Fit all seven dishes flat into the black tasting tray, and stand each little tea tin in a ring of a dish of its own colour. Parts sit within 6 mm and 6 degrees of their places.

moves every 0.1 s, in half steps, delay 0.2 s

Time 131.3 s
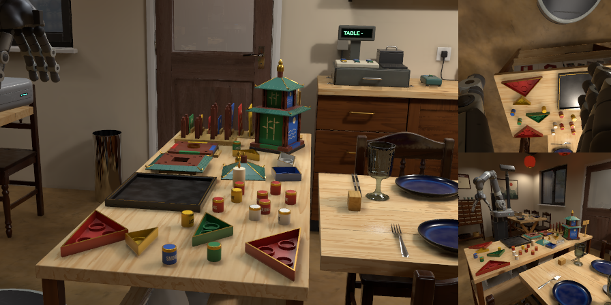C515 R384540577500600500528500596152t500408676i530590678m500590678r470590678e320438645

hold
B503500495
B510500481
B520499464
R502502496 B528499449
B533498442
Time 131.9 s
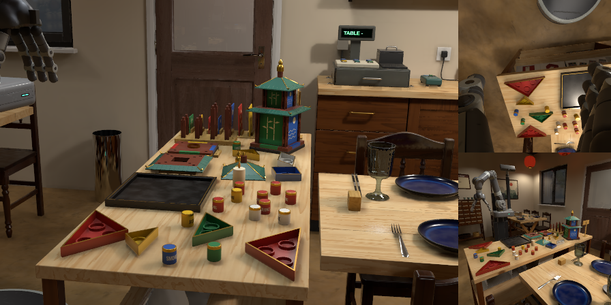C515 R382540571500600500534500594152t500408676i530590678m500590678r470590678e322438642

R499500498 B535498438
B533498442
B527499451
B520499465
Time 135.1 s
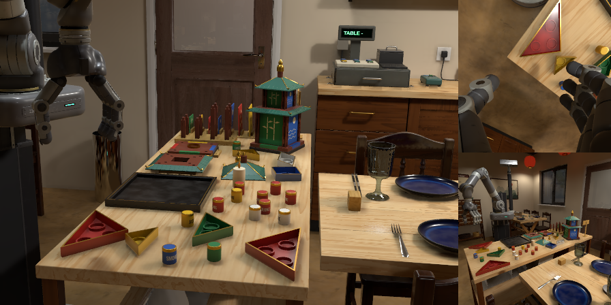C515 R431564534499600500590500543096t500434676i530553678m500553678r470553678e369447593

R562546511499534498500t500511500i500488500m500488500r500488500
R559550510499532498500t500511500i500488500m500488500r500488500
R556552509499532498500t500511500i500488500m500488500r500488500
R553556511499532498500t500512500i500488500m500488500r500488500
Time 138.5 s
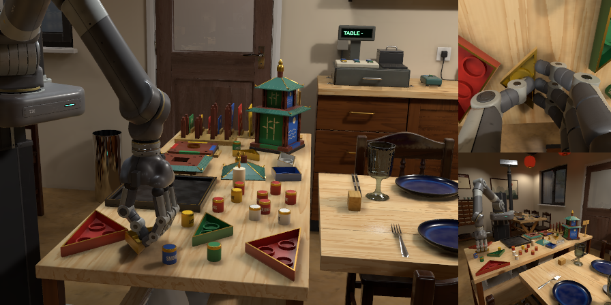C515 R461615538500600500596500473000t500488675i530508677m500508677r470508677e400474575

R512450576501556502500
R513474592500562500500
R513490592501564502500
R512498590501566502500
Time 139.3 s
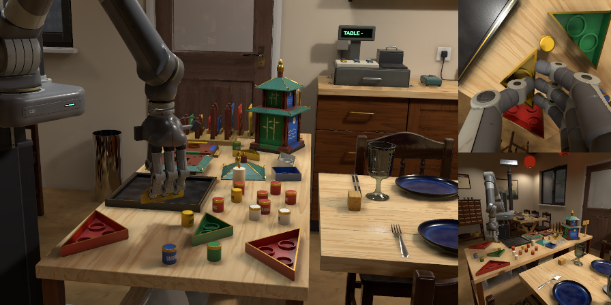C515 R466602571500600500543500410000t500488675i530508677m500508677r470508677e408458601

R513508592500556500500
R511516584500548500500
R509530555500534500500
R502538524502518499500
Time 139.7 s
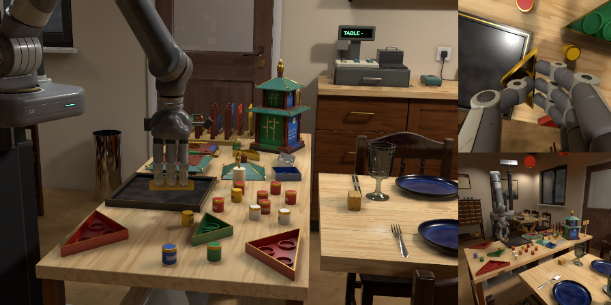C515 R469603592500600500499500400000t500488675i530508677m500508677r470508677e413457614

R501526506502508499500
hold
hold
hold
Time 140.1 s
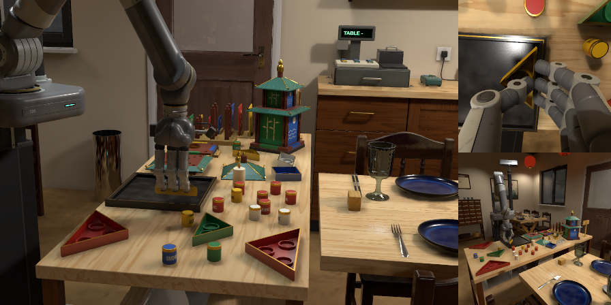C515 R470610597500600500485500401000t500488675i530508677m500508677r470508677e417459615

R496504493
R492508491
R494514494497500499500
R499520498
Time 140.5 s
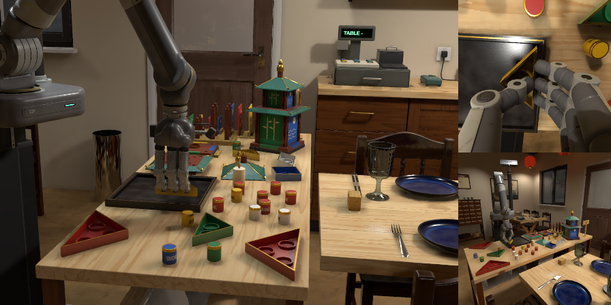C515 R470610597500600500485500401000t500488675i530508677m500508677r470508677e417460614

R501522502500500500500
R500520500
R499512498
R500508500
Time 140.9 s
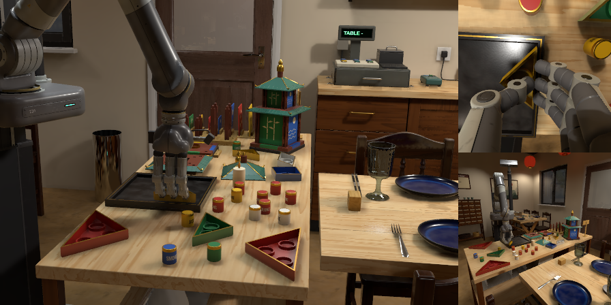C515 R469615596500600500485500401000t500488675i530508677m500508677r470508677e419462614

hold
hold
hold
R498500501t500520490i500488495m500488495r500488495
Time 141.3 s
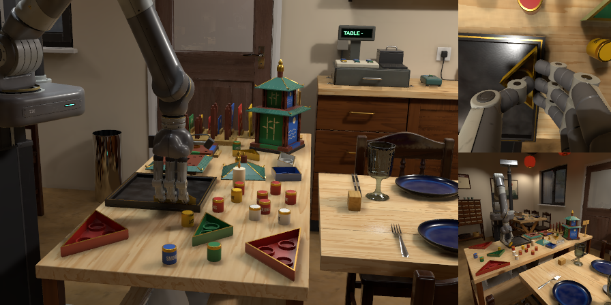C515 R469616596500600500485500401000t500488675i530508677m500508677r470508677e420463613

Rt500507497i500496498m500496498r500496498
Rt500499500i500501500m500501500r500501500
R500500500t500498500i500502500m500502500r500502500
Rt500497500i500503500m500503500r500503500
R500496500t500496500i500504500m500504500r500504500
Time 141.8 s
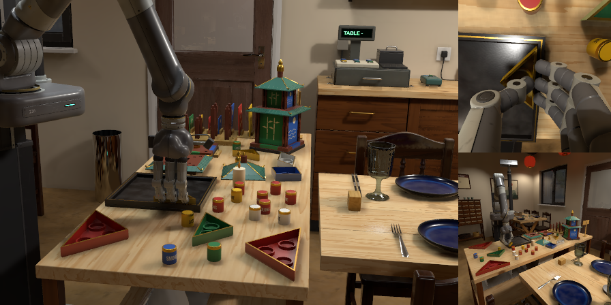C515 R469616596500600500485500401000t500487675i530510678m500510678r470510678e420463613

R500474500500502500500t500492500i500508500m500508500r500510500
R501450495500508500500t500494500r500508500
R510442473500530500500i500506500m500506500
R520446451500552500500
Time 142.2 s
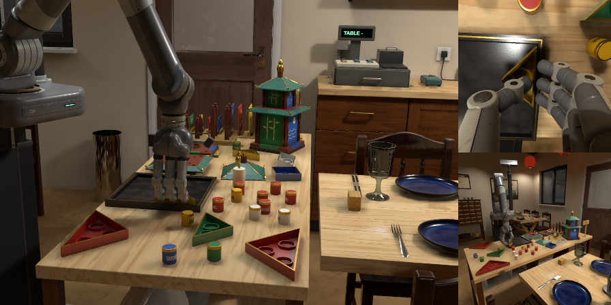C515 R469612596500600500484500401011t500481676i530515678m500515678r470516678e417460615

R529464437501562502500
R528482433501564502500
R527494434500564500500
R526500437500564500500e523524484
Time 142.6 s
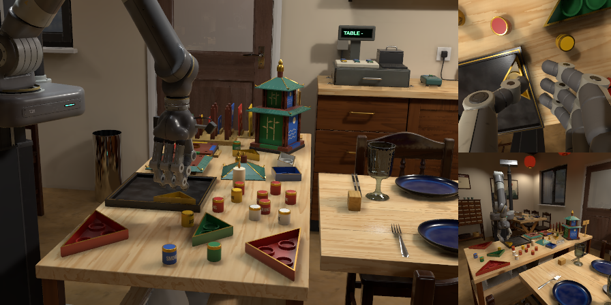C515 R474602585500600500447500415017t500479675i530520678m500520678r470520678e417460615

R527502438500564500500e525526483
R528500436499564498500
R528502436499564498500
R528506436500564500500
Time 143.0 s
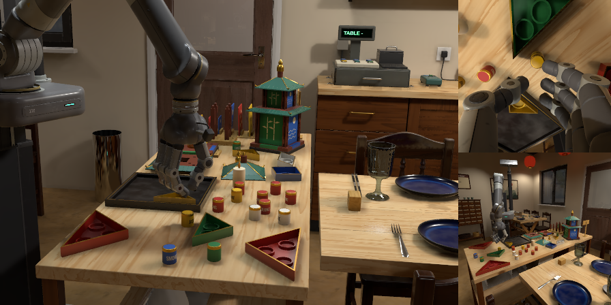C515 R480602571500600501412500452017t500479675i530520678m500520678r470520678e423466612

R527520434500560500500
R525532439499556498500
R517540461497540499500
R506542483497522499500
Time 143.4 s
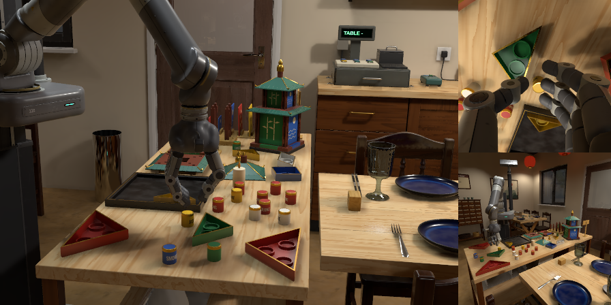C515 R486605556500600501400500498017t500479675i530520678m500520678r470520678e430476608

R501526497499510498500
R499508498
hold
hold
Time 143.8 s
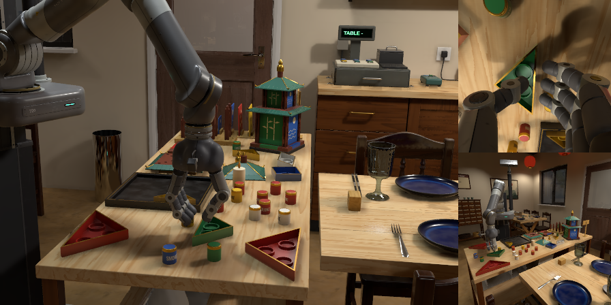C515 R487612552500600500401500515017t500479675i530520678m500520678r470520678e433481607

hold
hold
R498514501t500504500i500496500m500496500r500496500
R498528501
R498530501i500496500m500496500r500496500
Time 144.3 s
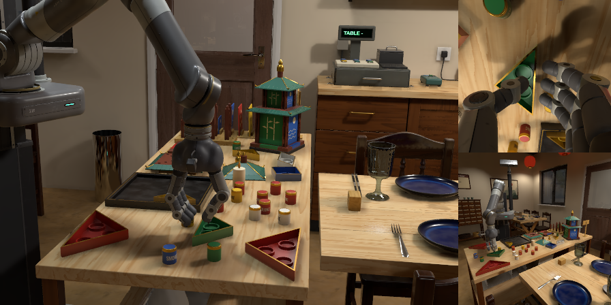C515 R487612552500600500401500514017t500479675i530520678m500520678r470520678e433481606

R500524500t500504500i500496500m500495500r500496500
R498518501t500504500i500496500r500496500
R500510500t500504500i500496500m500496500r500496500
Rt500504500i500495500m500495500r500495500
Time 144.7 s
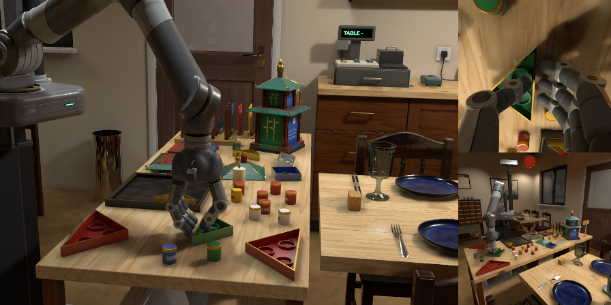C515 R487619552500600500401500514008t500483675i530515678m500514678r470515678e435485605

R500500500t500504500i500495500r500496500
Rt500504500i500495500m500495500r500495500
Rt500504498i500498499m500498499r500498499
Rt500514493i500493497m500493497r500493497
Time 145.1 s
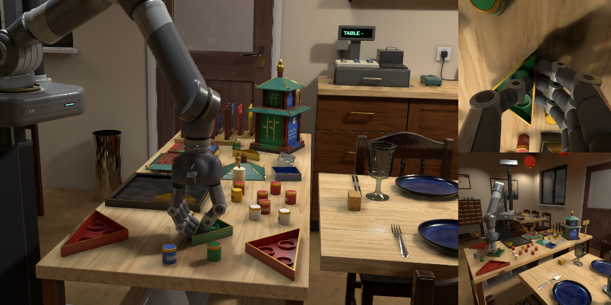C515 R487619552500600500401500514000t500487676i530510678m500510678r470510678e435485605

R500496500t500524487i500488494m500488494r500488494
R500472500500496500500t500527485i500486493m500486493r500486493
R499446503500486500500m500485493
R489434513500464500500i500486494r500486494
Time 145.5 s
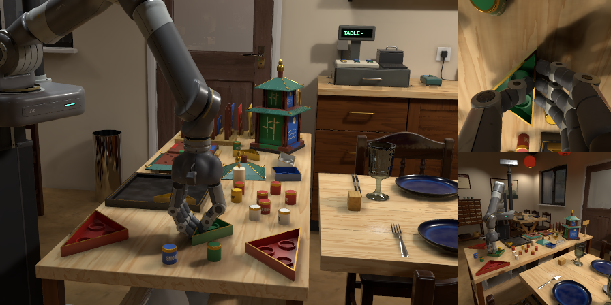C515 R487617552500600500401500513000t500489675i530509677m500509678r470509678e434483606

R478440526500442500500e457442502
R473454537500432500500e456446500
R468470544501430502500e461452504
R468484544501430502500e464460502
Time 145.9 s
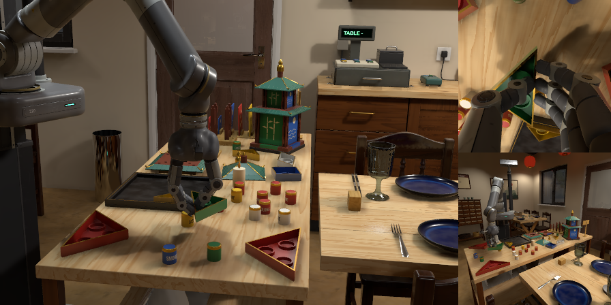C515 R483605558501600500403500474000t500489675i530509677m500509677r470509678e426471607

R469490543501432502500
R468494541500432500500
R468498541500432500500
R470500540501432502500
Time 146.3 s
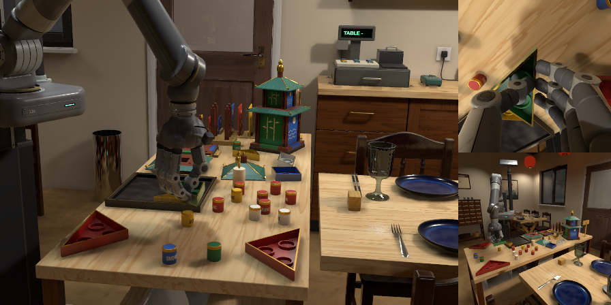C515 R476602567500600499431500428000t500489675i530509677m500509677r470509678e418463608

R472500539503432501500
R471498538503432501500
R471498538501432502500
R473498537500432500500
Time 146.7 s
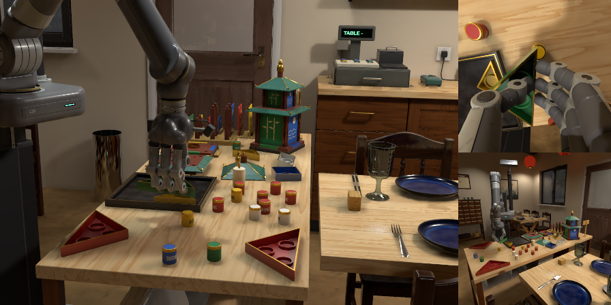C515 R469602576500600500477500403000t500489675i530509677m500509677r470509678e412458608

R473500537500432500500
R473500537501432502500
R473500537503432501500
R473498537503432501500e475488489
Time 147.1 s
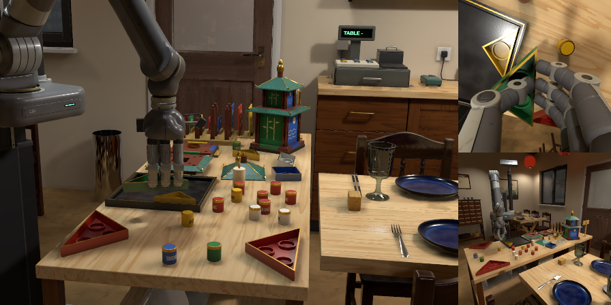C515 R463602585500600499530499405000t500489675i530509677m500509677r470509678e407455608

R471498538501432502500e477488492
R471500538500432500500e479488496
R472500539500432500500e478490499
R472500539501432502500
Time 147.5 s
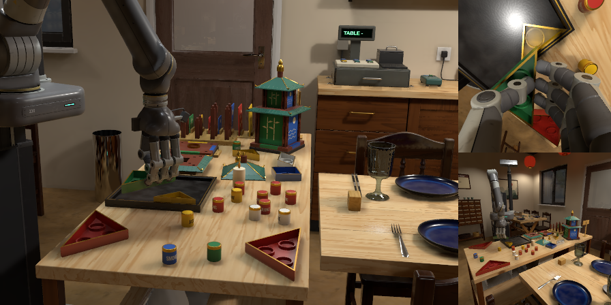C515 R457602593500600500575500434000t500489675i530509677m500509677r470509678e402452606

R470500540501432502500
R470498540500432500500
R468498541500432500500
R467500542501432502500
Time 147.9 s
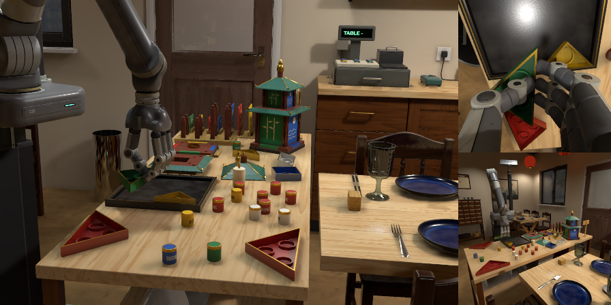C515 R451602602500600500598500481000t500489675i530509677m500509677r470509678e397450607

R464502546501432502500
R462508550501432502500
R464516550500434500500
R474528538502448499500
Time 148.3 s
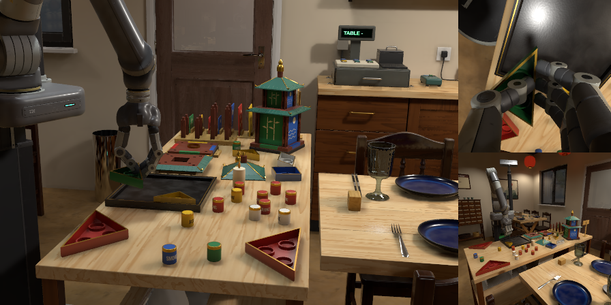C515 R443603613500600500594500534000t500489675i530509677m500509677r470509678e395448609

R484538521501466502500
R492526507501484502500
R499508503
hold
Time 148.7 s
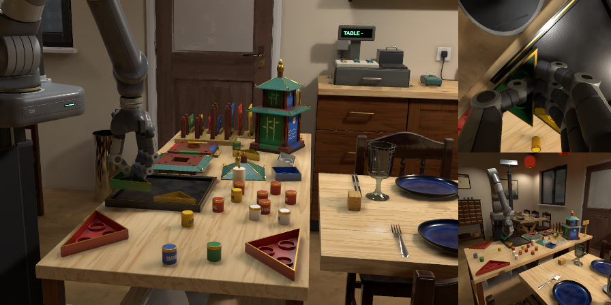C515 R439609619500600500580500560000t500489675i530509677m500509677r470509678e399450608

hold
hold
hold
R499504498501500497500
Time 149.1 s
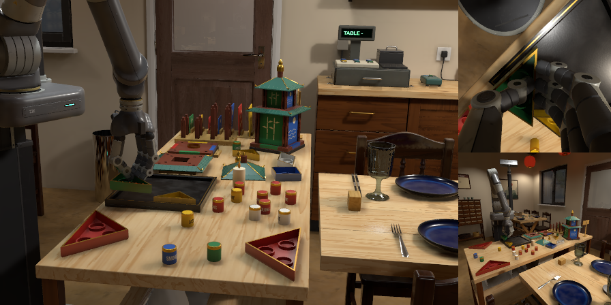C515 R439609619500600501580500560000t500489675i530509677m500509677r470509678e400450608

R500510500500500496500
R500516500
R500522500
R500524500
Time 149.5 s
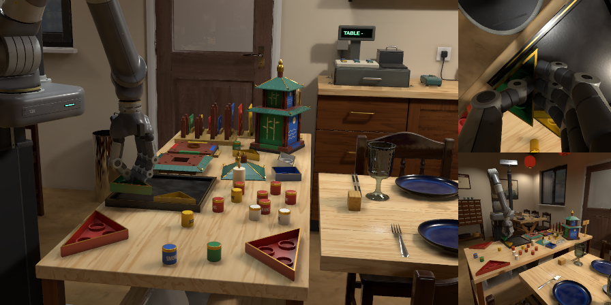C515 R439612619502600501580498560000t500489675i530509677m500509677r470509678e402451609

R500522500
R500516500
R500508500
R500504500
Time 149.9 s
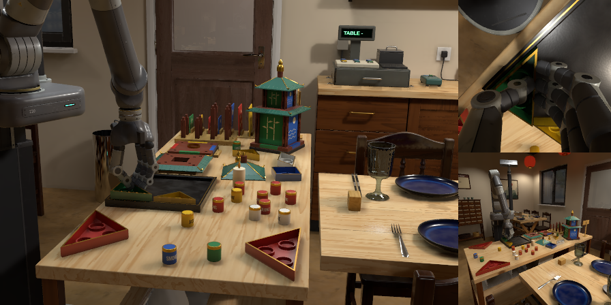C515 R439617619502600501580498559000t500489675i530509677m500509677r470509678e407454610

hold
Rt500525486r500485493
hold
Rt500519490i500490495m500489495r500489495
Rt500507497i500496498m500496498r500496498
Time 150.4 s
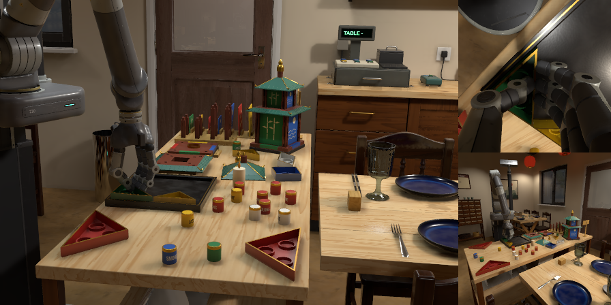C515 R439617619502600501580498560000t500489675i530509677m500509677r470509678e408454610

R500500500t500499500i500501500m500501500r500501500
Rt500498500i500502500m500502500r500502500
Rt500497500i500503500m500503500r500503500
R499500498t500496500i500504500m500504500r500504500
R499496498t500492500i500508500m500508500r500508500
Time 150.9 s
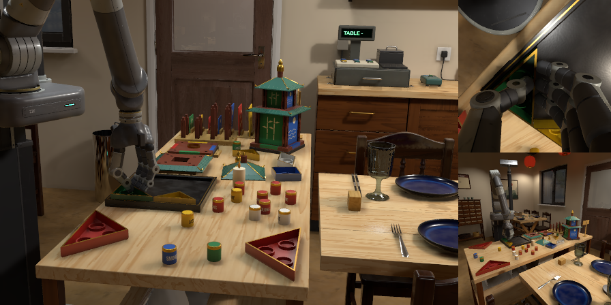C515 R439617619502600501580498560001t500486675i530511678m500511678r470511678e408455610

R500472500t500494500
R504446507500498500500
R519434528500490500500t500498500
R537436552500484500500
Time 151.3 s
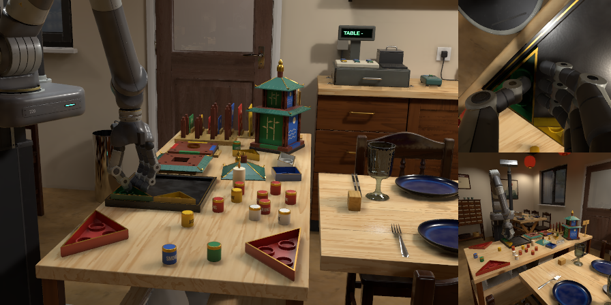C515 R440613619502600500580498560015t500480675i530518678m500518678r470518678e401451609

R554458573500480500500
R559480586501478502500e532512512
R564492590501476502500
R564498590500474500500
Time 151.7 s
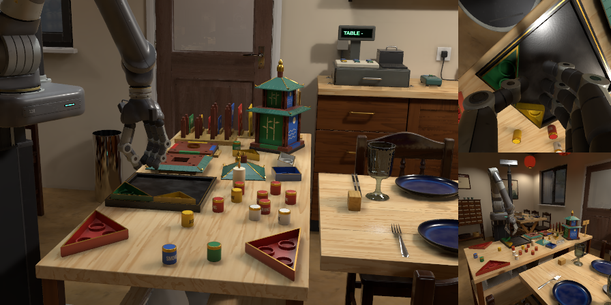C515 R449602631502600500572499569017t500479675i530519678m500519678r470519678e400449613

R562500591502472499500
R564498590502472499500
R564498588500472500500
R563498589500472500500
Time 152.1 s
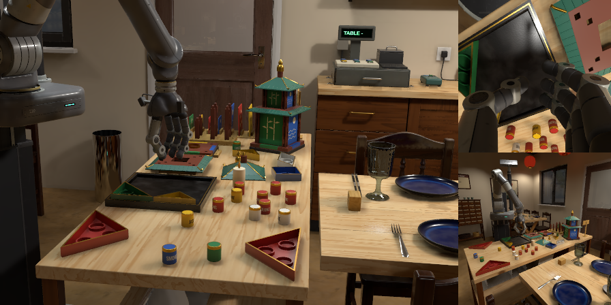C515 R463601651501600501556499583017t500479675i530519678m500519678r470519678e413455618

R563498589502470499500
R563498589502470499500
R562498587500470500500
R561498590499470498500
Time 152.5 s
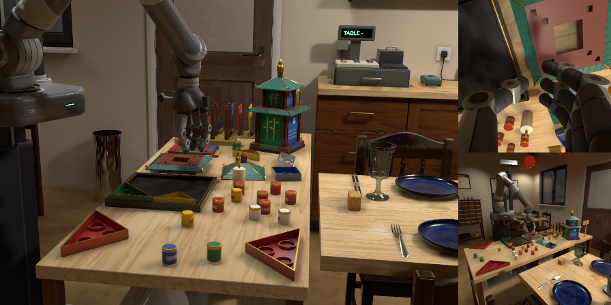C515 R478600671500600501536499593017t500479675i530519678m500519678r470519678e425464625

R561498590501470497500
R563498589501472497500
R564498588499474498500e543558551
R563498589500474500500
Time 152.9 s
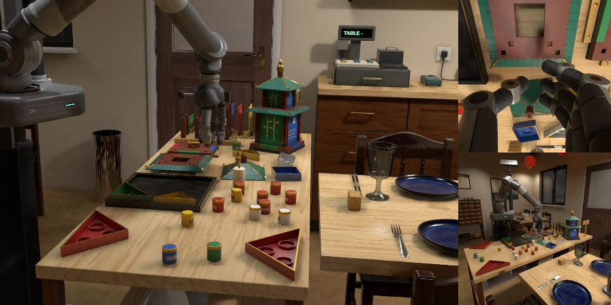C515 R492600691500600501514499599017t500479675i530519678m500519678r470519678e435475636

R563500589502476499500
R562498587501478497500
R559498582499480498500
R552500574501482497500
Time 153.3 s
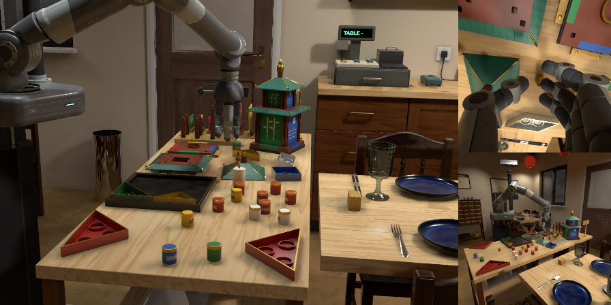C515 R506600710499600500495500600017t500479675i530519678m500519678r470519678e444489650

R543506558501486497500
R530510540501492497500
R516508521501496497500
R506502506
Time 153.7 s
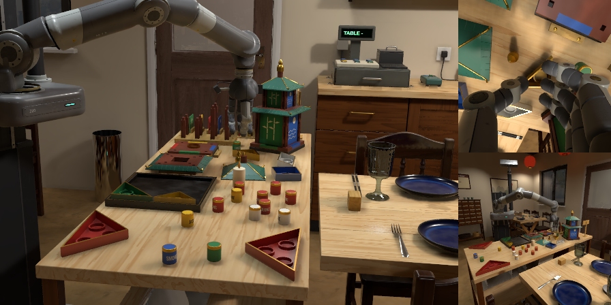C515 R517601725499600500482500598017t500479675i530519678m500519678r470519678e446503665

hold
hold
R500520507
R499540514
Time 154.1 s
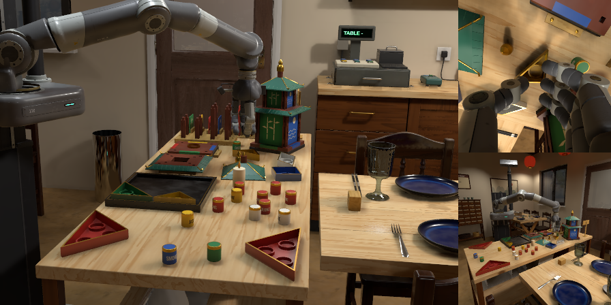C515 R518601727500600500481500598017t500479675i530519678m500519678r470519678e446504665

R499548519
R505540516500498500500
R502524508
hold
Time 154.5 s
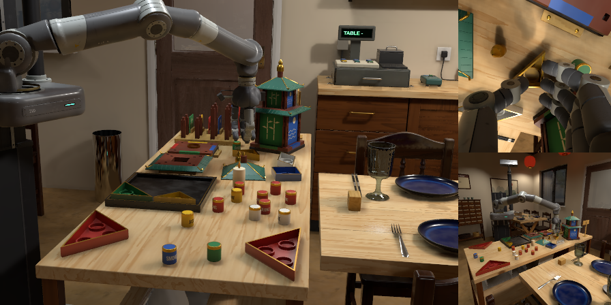C515 R518610730500600500481500598017t500479675i530519678m500519678r470519678e447511670

hold
hold
hold
hold
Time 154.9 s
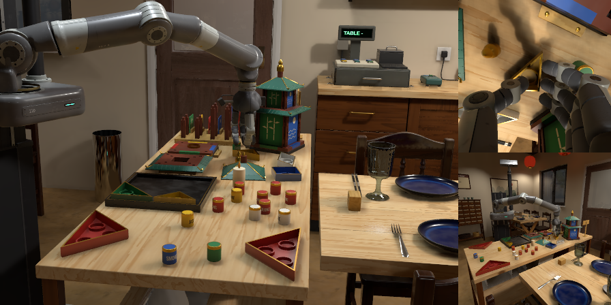C515 R519612731500600500480500598017t500479675i530519678m500519678r470519678e447512670

R501514506t500504500i500496500m500496500r500495500
R504528511
R503532512i500496500m500496500
R502526511t500504500i500496500m500495500r500495500
